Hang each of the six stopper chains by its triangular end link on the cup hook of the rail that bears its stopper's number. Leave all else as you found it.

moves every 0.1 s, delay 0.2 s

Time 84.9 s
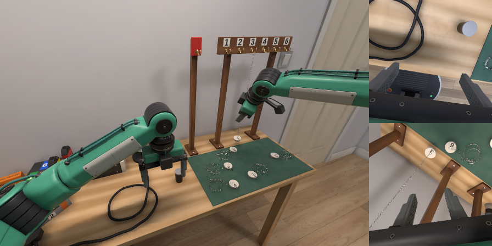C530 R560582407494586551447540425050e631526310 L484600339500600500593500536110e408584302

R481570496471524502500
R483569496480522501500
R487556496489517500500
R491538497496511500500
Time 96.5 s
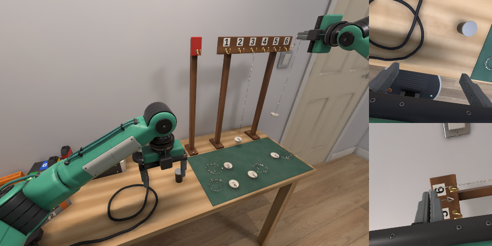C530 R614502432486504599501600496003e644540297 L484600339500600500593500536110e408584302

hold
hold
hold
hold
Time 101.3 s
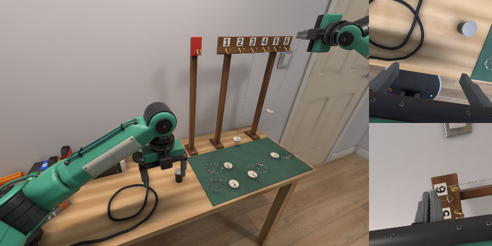C530 R614502433486504599500600496003e644539297 L484600339500600500593500536110e408584302

hold
hold
R500496504
R500493510
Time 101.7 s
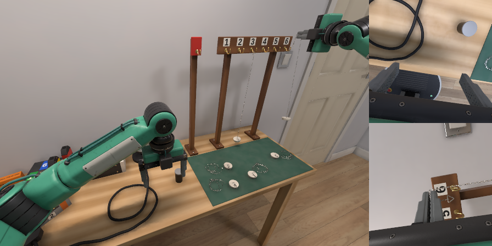C530 R614502433486504599500600496003e644539297 L484600339500600500593500536110e408584302

R498495513e491488510
R498499512
R499504507
R499506502
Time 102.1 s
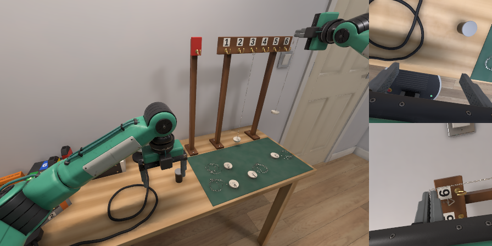C530 R614500437486504599500600496003e642535299 L484600339500600500593500536110e408584302

R499505498
R500503497
R501501495
R502500493
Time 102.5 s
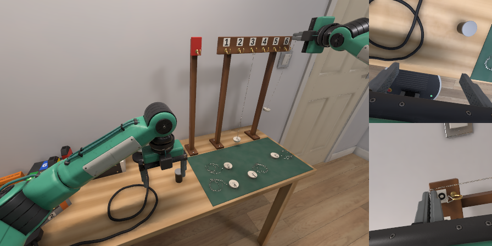C530 R614503439486503599500600496003e641535300 L484600339500600500593500536110e408584302

R503498492
R503497492
R502498492
R501501493
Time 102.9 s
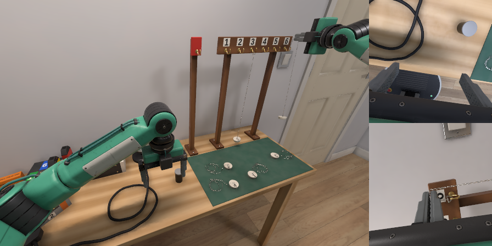C530 R615504437486503599500600496003e642537299 L484600339500600500593500536110e408584302

R500505494
R500508495
R500513496
R500518498
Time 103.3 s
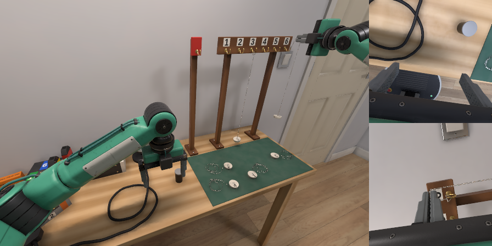C530 R616505435486504599500600496003e644540298 L484600339500600500593500536110e408584302

R499526499
R498532499
R499532500
R499526500
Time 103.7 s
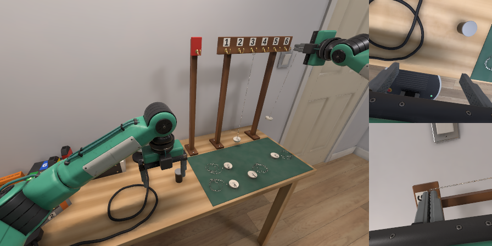C530 R616515435486504599500600496003e646546297 L484600339500600500593500536110e408584302

R498517500
R498509500
hold
hold
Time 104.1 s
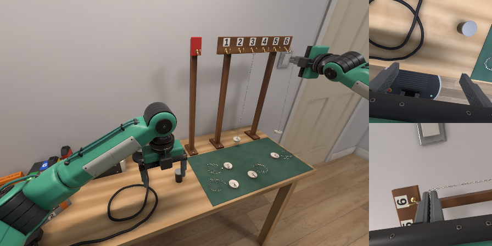C530 R616525435486503599499600497003e647552296 L484600339500600500593500536110e408584302

R500499498
hold
hold
hold
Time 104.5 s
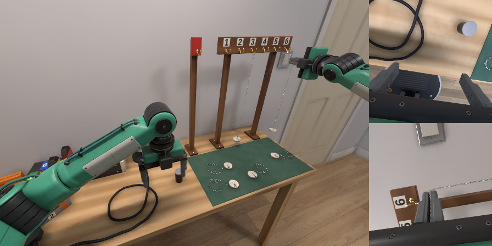C530 R616526435486503599499600497003e647552296 L484600339500600500593500536110e408584302

hold
hold
hold
hold
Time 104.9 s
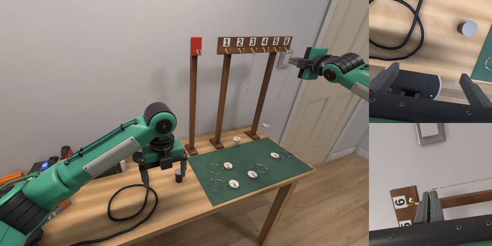C530 R616526435486503599500600497003e647552296 L484600339500600500593500536110e408584302

hold
hold
hold
hold
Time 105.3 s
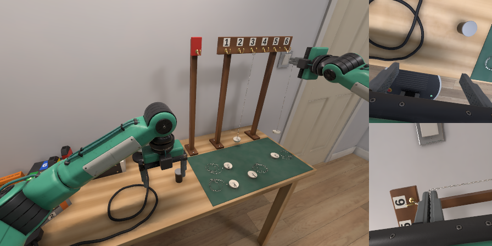C530 R616526435486503599500600497003e647552296 L484600339500600500593500536110e408584302

hold
hold
hold
hold
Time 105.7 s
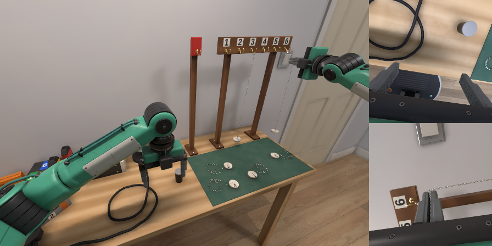C530 R616526435486503599500600497003e647552296 L484600339500600500593500536110e408584302

hold
hold
hold
hold
